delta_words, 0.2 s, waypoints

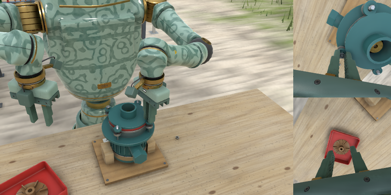R -269 480 553, -1 100 0, 97 1 -26, 36. L 28 519 622, 0 100 -1, -61 1 79, 12. Base. Camera 720, 2 58 81, 100 -4 0

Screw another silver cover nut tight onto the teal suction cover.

R right 0 tipaway 0 L right 1 down 1 tipaway 0 close 12 B500500500
